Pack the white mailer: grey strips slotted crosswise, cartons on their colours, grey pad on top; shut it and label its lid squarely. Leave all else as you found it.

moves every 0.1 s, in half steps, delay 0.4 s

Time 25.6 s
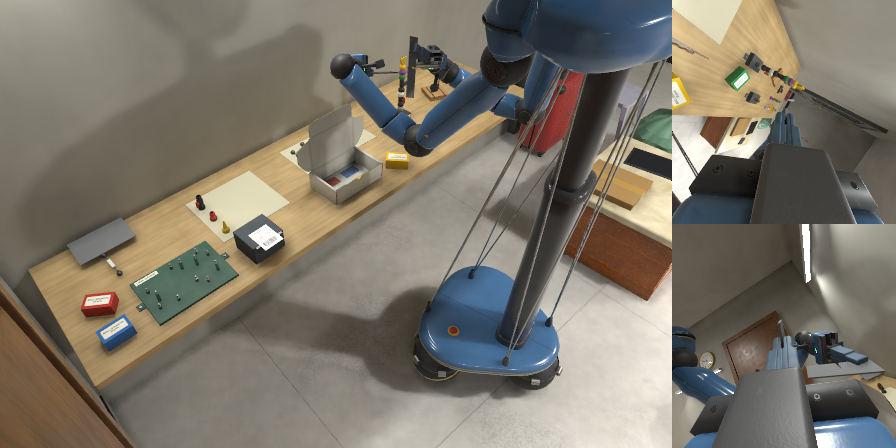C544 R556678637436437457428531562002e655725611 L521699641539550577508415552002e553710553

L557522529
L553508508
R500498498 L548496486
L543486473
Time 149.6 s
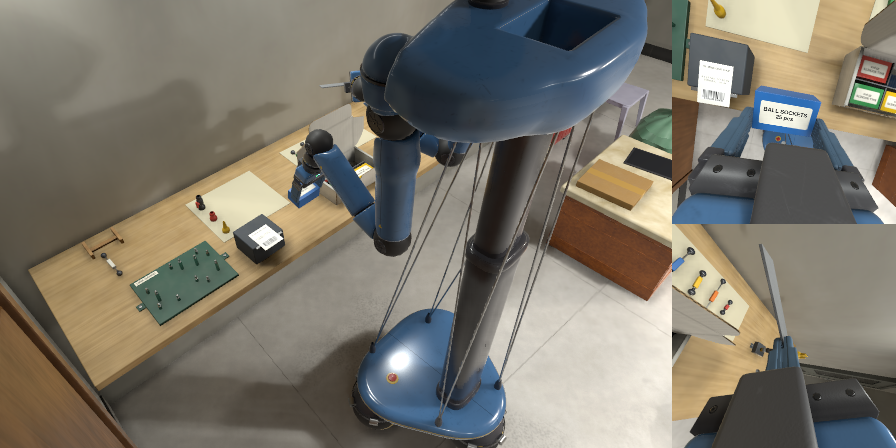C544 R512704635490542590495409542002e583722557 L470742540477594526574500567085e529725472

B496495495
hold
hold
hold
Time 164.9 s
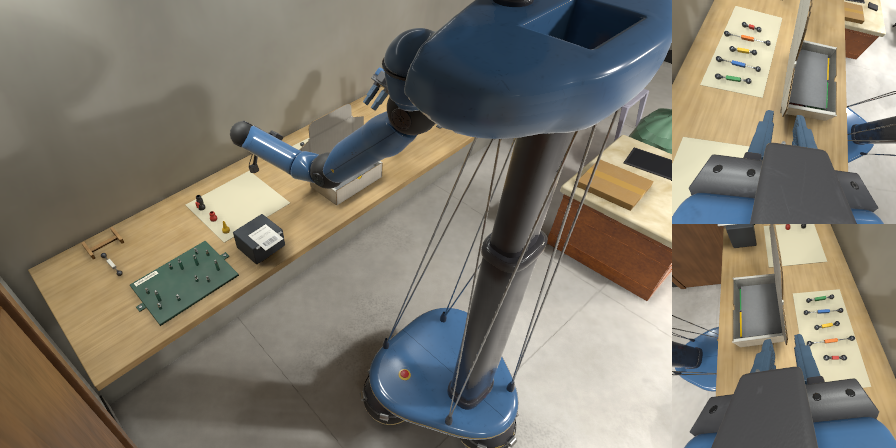C544 R519738646443569456434493575030e588701601 L452743589553570547566500425030e485702513

R500500500
hold
hold
hold
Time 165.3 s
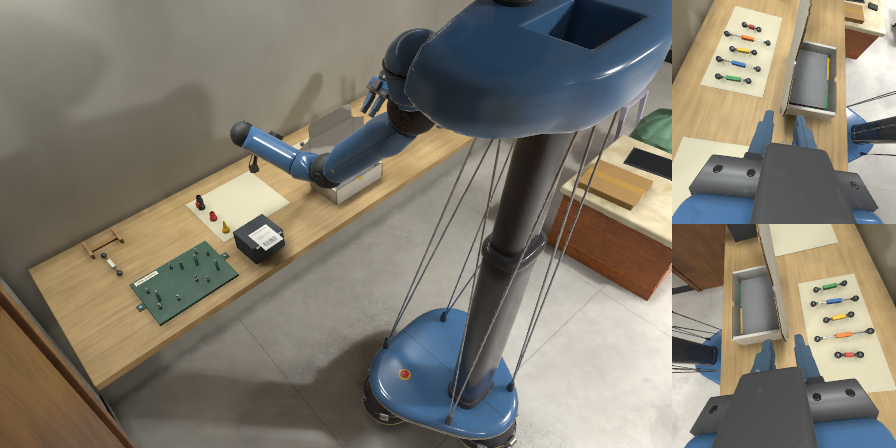C544 R518743646446570453434500575030e587699603 L452743588553570547566500425030e485702513

R499502496 L504504501500502500500
R496506493 L507508503
R491514487 L512514508500502502500
R487520484502500500500 L516520511
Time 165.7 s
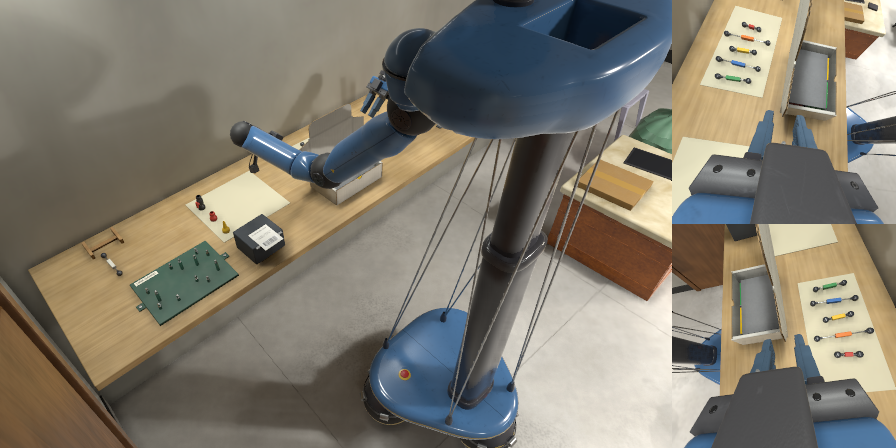C544 R518743646447571453434500575030e587699603 L452743588553570547566500425030e485702513

R484522483 L519524513
R482524483 L517524515
R482522483 L517520515
R485518487 L515518511
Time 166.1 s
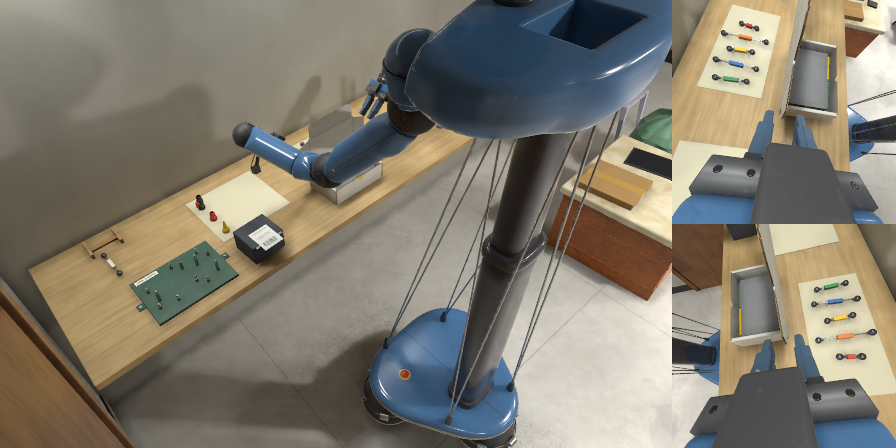C544 R516746644447571454434499575030e586701601 L454746590553571546565501424030e486703514

R490514490 L510512508
R494508493 L507506505
hold
R500500500
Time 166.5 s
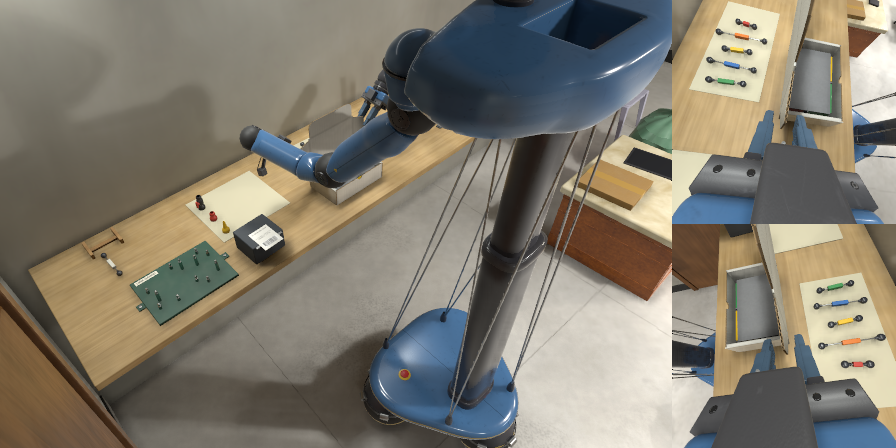C544 R512751640447571454434499575030e585701599 L458751593553571546565501424030e488703515

R500500500500500500470 L500500500500500500470
hold
hold
hold
hold
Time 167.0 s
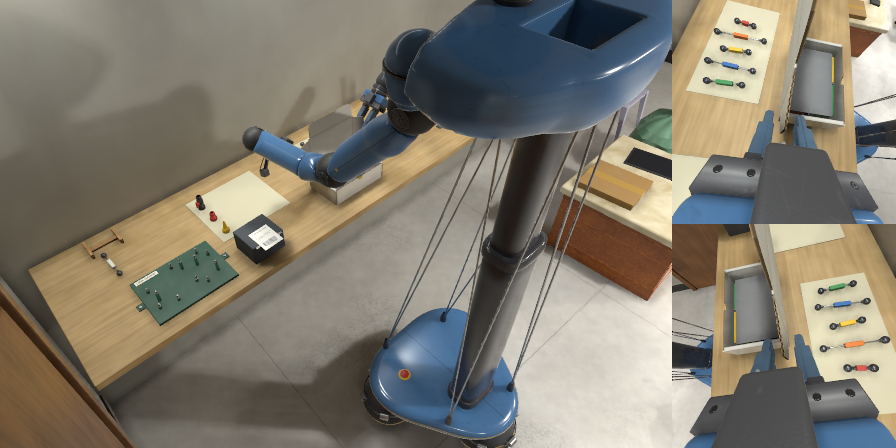C544 R511752640447571454434499575030e584701599 L459752594553571546565501424030e488703515

hold
hold
hold
R502498498500506500500 L502498498500496500500
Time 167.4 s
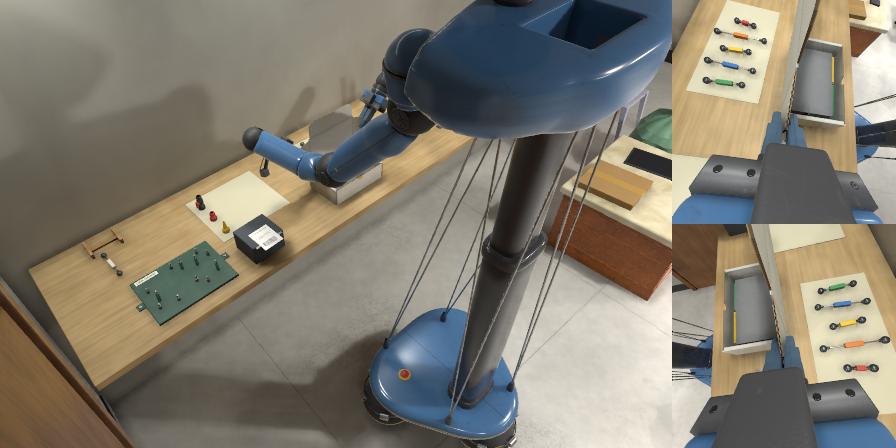C544 R511752640447571454434499575006e584701599 L459752594553571546565501424006e488703515

R504498497500512500500 L503498495500488500500
R507498493500522500500 L505498493500478500500
R508498490500532500500 L509498492500468500500
R508498488500540502500 L512498489500460500500
R507498486498544502500 L514498489502456500500
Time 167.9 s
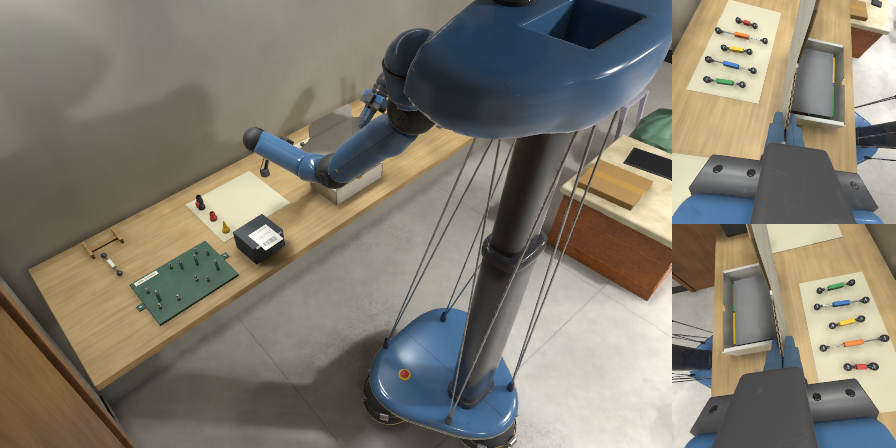C544 R511752640445571456438499578006e586704597 L459752594551571548568501427006e490705514

R507498484498546500500 L514498491502456500500
R505500485500546502500 L515500495502456500500
R503502483502544502500 L516502497502454502500
R501502484502544502500 L518500496502454502500
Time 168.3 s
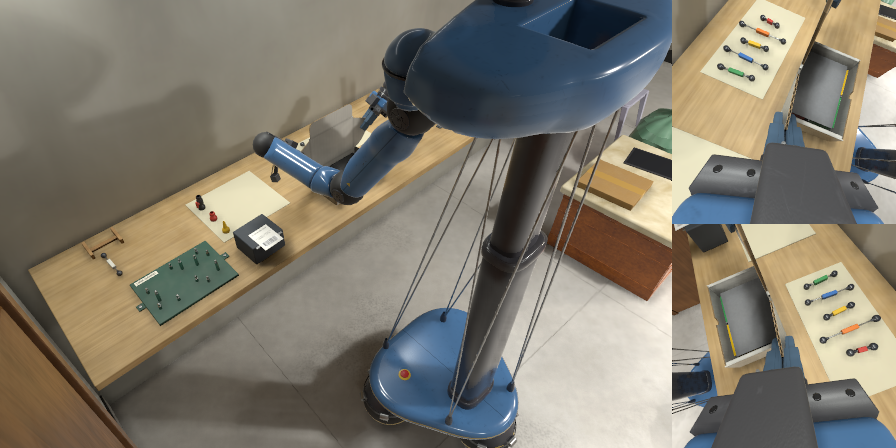C544 R513752637434571474462499593006e593714584 L461752592536571561586501449006e501715504

R500500482503544504500 L518500496502456502500
R500500480503544504500 L518500498505456503500
R498502480503542505500 L518502498507458503500
R498504482504540507500 L518502498507460503500
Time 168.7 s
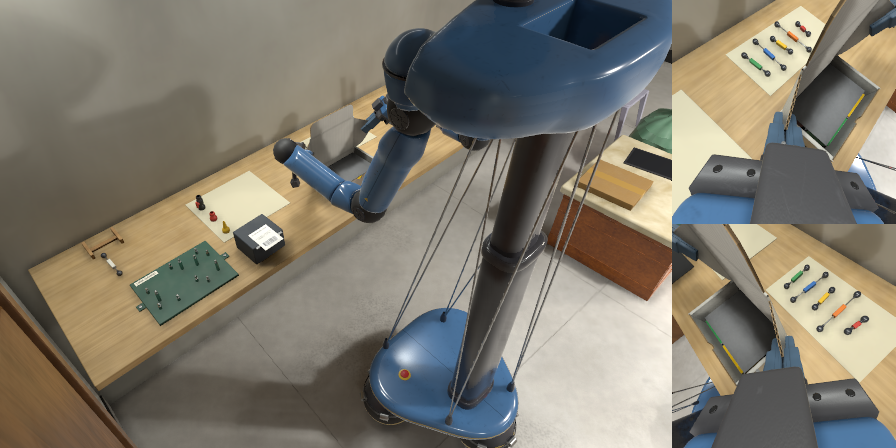C544 R514752634428570499497499600006e601721569 L464752590512570571598501482006e515722495

R499504484504538507500 L516502501507462503500
R497504484504536507500 L516504501507464505500
R497506484504534507500 L516504501509464504500
R497506484504534507500 L515504501509464502500
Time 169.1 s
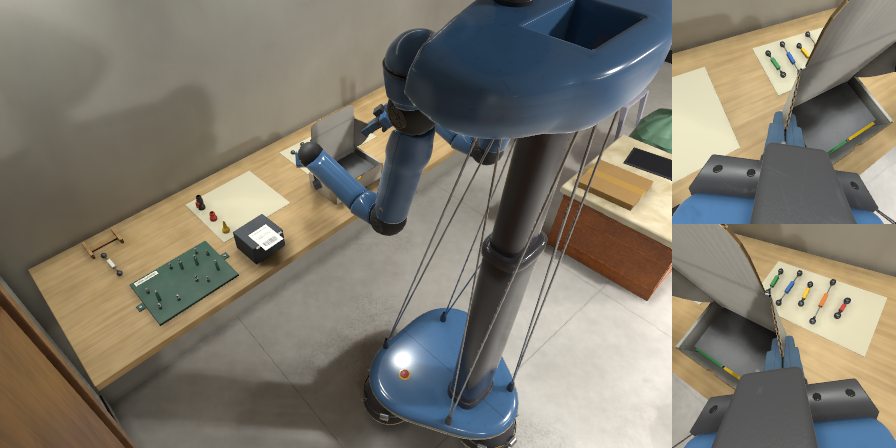C544 R514752630429566524530497595006e608724556 L468752590487567573599503515006e526725486

R497506484504534509500 L515504501511466502500
R497506484506532511500 L515504501511466502500
R497506484506532511500 L515506501513466504500
R497508484507532513500 L514506499515468505500
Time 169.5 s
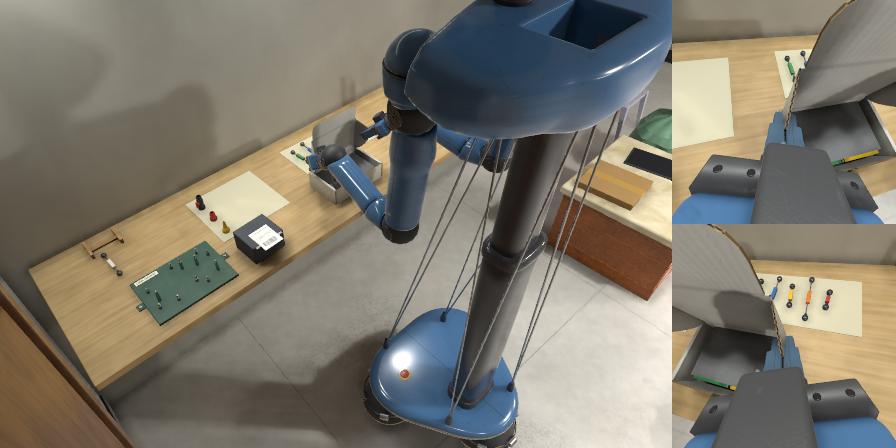C544 R514753627435562545555497583006e613725549 L471753590465562570591504542006e532725480

R497510484509528516500 L514508497518470507500
R501512484512524518500 L513510495520474508500
R505516485516516519500 L511514492523482512500
R507518486518508521500 L510516490524490518500
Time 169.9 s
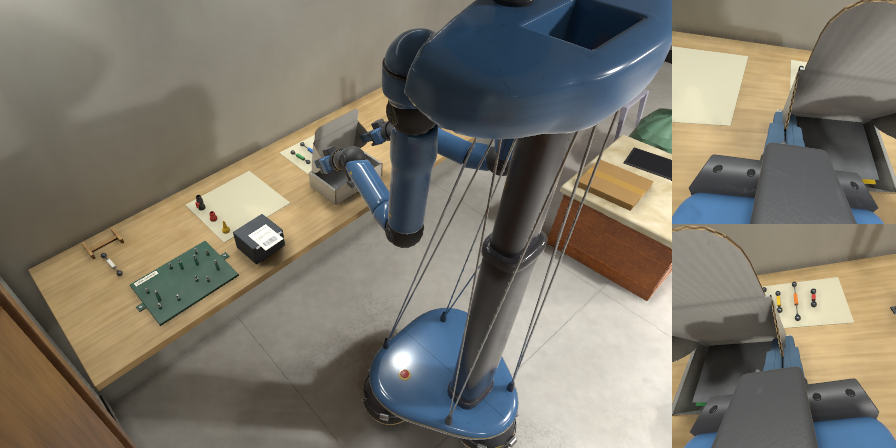C544 R514754624444553563575500567006e616725547 L474755590446553565577501563006e534725477

R510520488522500520500 L510518488522500520500
R510520490524494516500 L506516489518506521500
R509518494518490509500 L504514489512510518500
R507514496513488504500 L502510491507510515500
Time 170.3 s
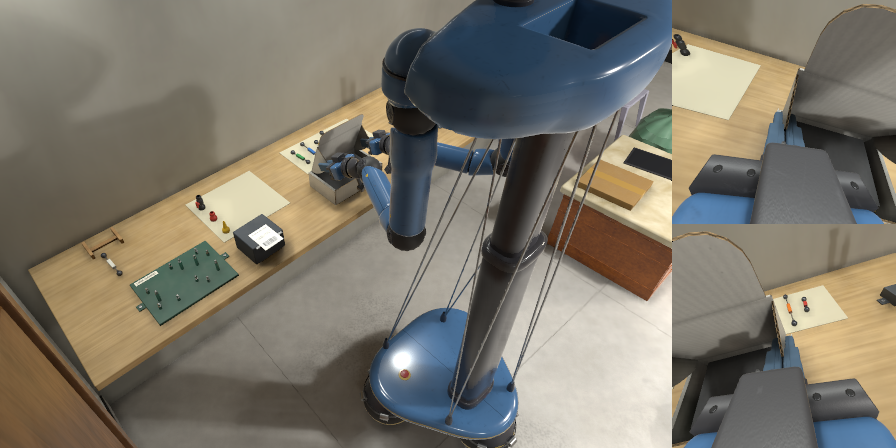C544 R514757621445535576582505557006e619725545 L477757589433536565568496573006e535725473

R504510499508492500500 L501506494502508510500
R502508500504496499500
hold
L498500500500500500500
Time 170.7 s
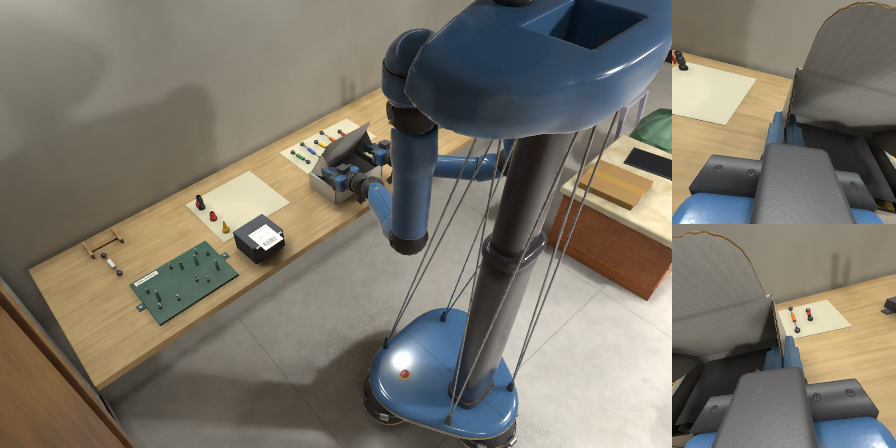C544 R516760620437518576577503563006e623725544 L478760586434519572573498568006e535725470

hold
hold
hold
hold
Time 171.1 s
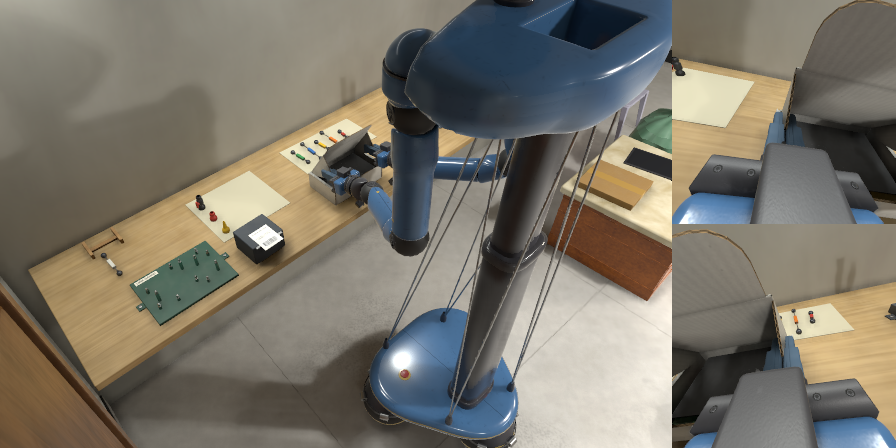C544 R516760619436517575576501565006e623725543 L478761586435518574575499566006e536725470

R500500500500500500500
hold
L500500500
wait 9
R500500500500500500514
hold
hold
hold
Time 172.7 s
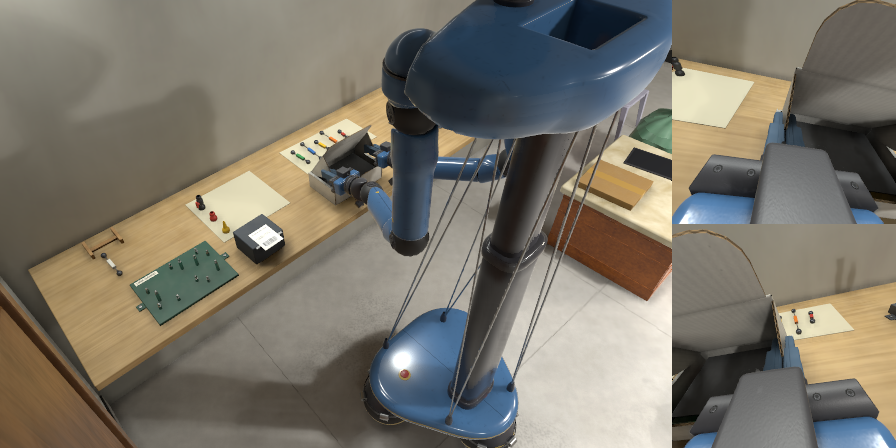C544 R516760619436517575576501565006e623725543 L478761586435518574575499567006e536725470

hold
hold
hold
R505500495
R512500489
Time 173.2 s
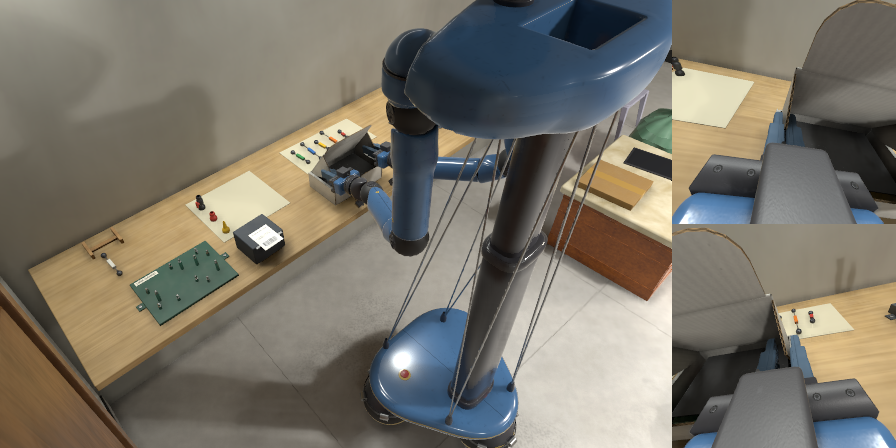C544 R516760619436517575576501565020e623725543 L478761586435518574575499567006e536725470

R520496480500502498500
R527490472500502498480
R532478475498506498500
R534466485495512497500
R530454496490514492500
R526446505485516489500
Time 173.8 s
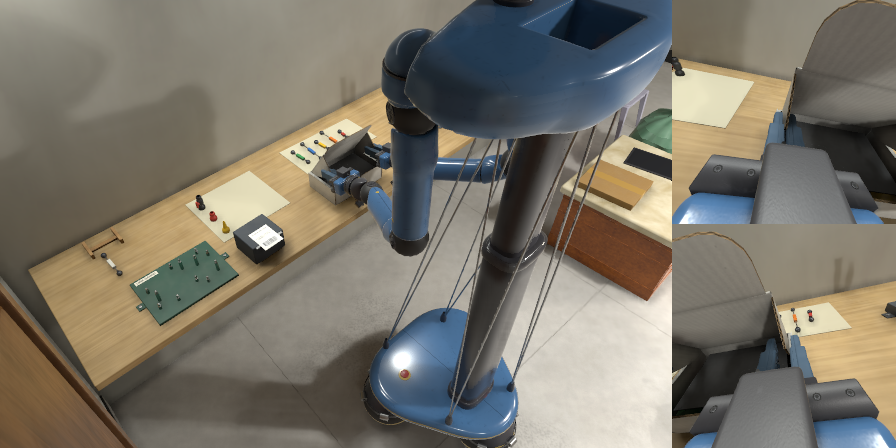C544 R520760616437517575577501564020e628724542 L478761586435518574575499566006e536725470

R516450499480510484500
R507460484476502480500
R498468472476492480500
R491470465476486482500
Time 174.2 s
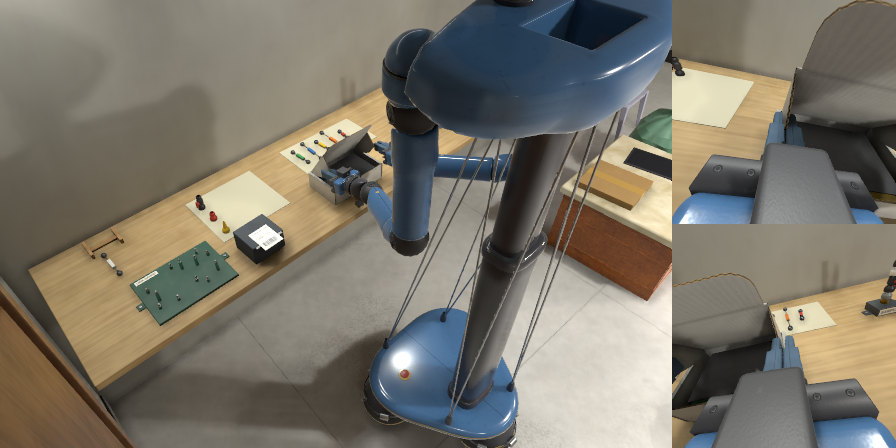C544 R527751613444524579582501557000e634723540 L478761586435518574575499567006e536725470

R483470469476488482500
R475468478476492482500
R471464488476496480500
R470456494473500479500
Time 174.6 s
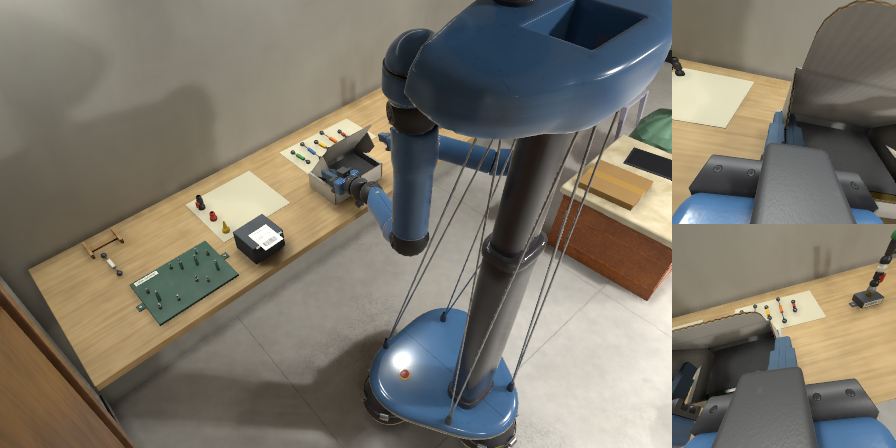C544 R528743609449545573581499558000e633723541 L478761586435518574575499567006e536725470

R470452494471500477500
R471450489471498477500
R465458491473496477500
R456468497473494477500
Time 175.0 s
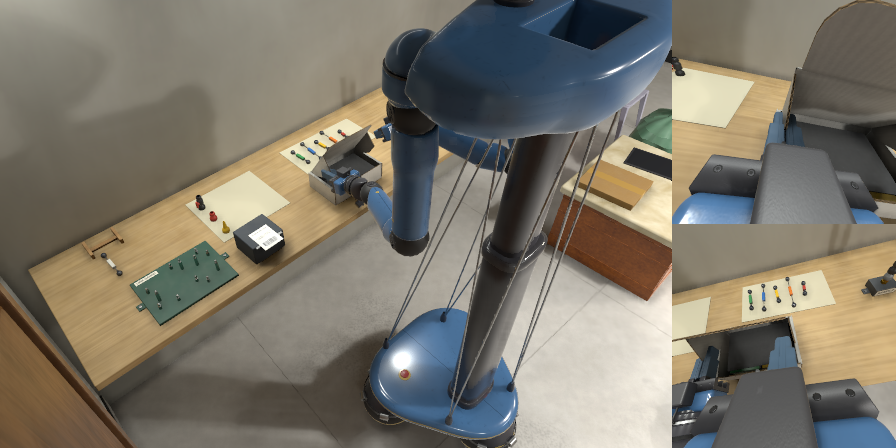C544 R523735605453565560578499562000e618725546 L478761586435518574575499567006e536725470

R446484505475496477500
R441500512478498480500
R449514508483500487500
R461524500490500492500
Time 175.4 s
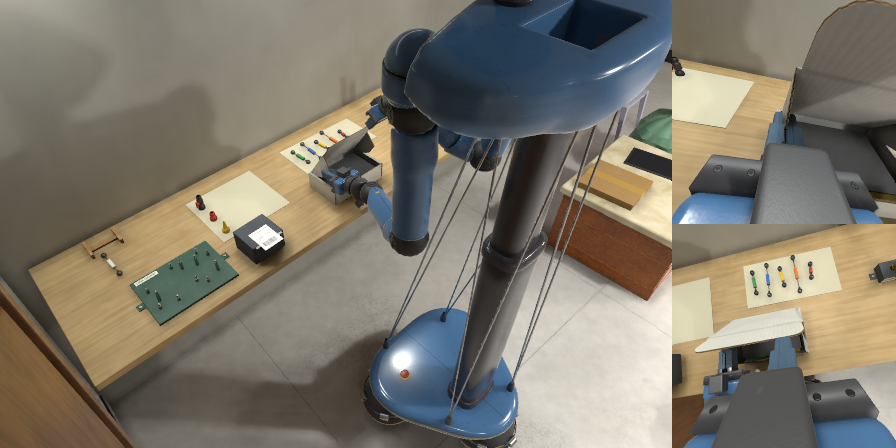C544 R515725603464583543577500564000e593722555 L478761586435518574575499567006e536725470

R479528488
R498528480500500502500
R512524477505500505500
R520520476507500507500
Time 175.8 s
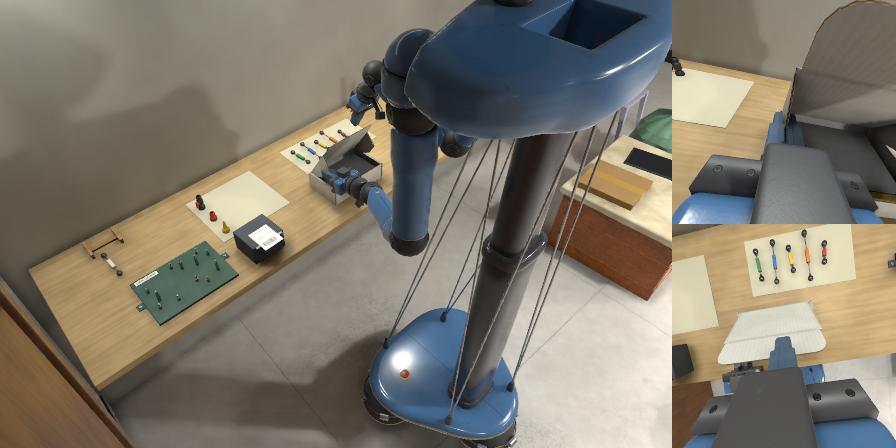C544 R503726604475592529576499565000e579716562 L478761586435518574575499566006e536725469

R520522478510500508500
R520528478510500510500
R520532480510500510500
R516536480512500510500
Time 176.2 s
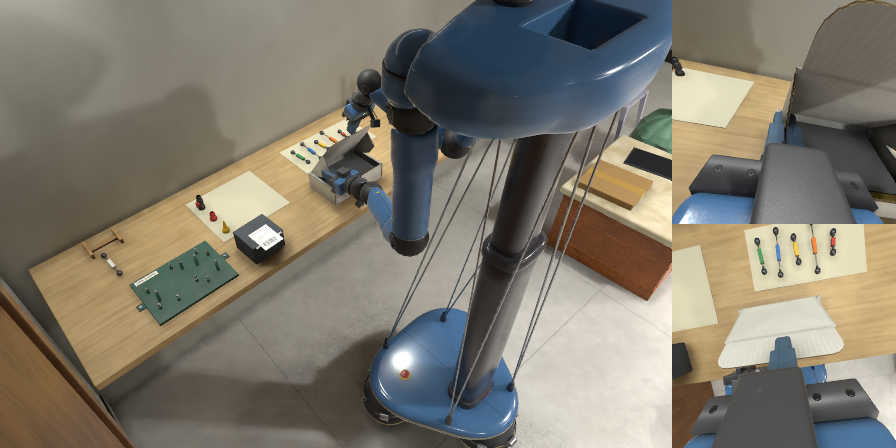C544 R503731600474591531576499566000e584719558 L478761586435517574575499566006e536725470

R511542485512500510500
R509544492513500512500
R504542497513500512500
R502538500512500510500
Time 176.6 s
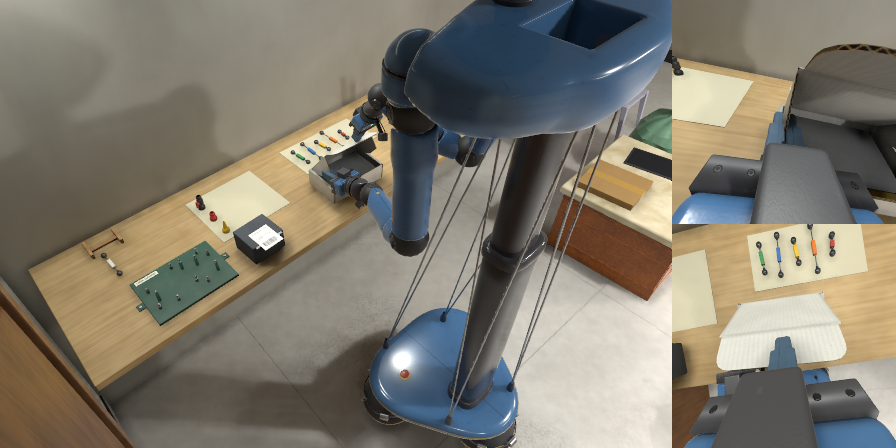C544 R507737596467586539576500565000e596723552 L479761586435518574575499566006e536725469

R500530502509500506500
R500522502507500505500
hold
R500508500
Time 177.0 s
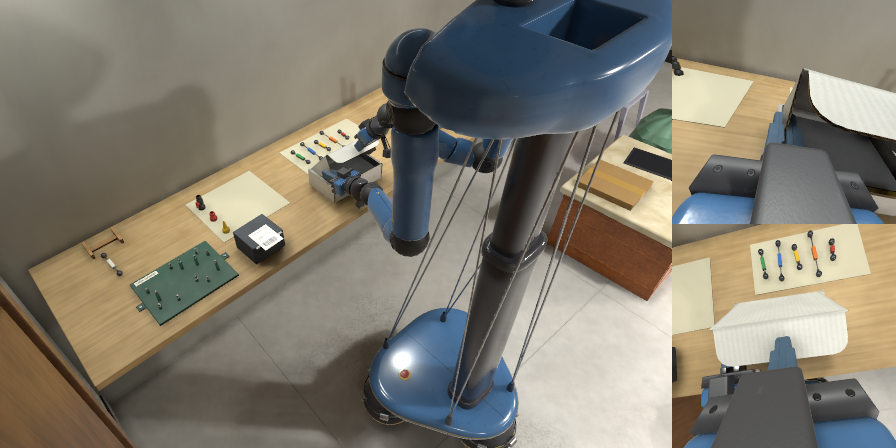C544 R508745595459578547576500565000e606725549 L479761586435518574575499566006e536725469

hold
hold
hold
L500496500500498502514
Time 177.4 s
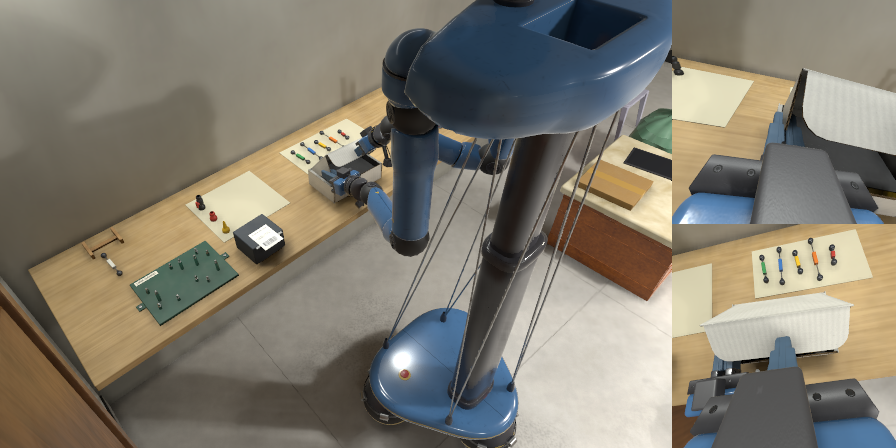C544 R508748595457575550576500565000e608725548 L478761586435518574575499566006e536725469

hold
hold
hold
hold
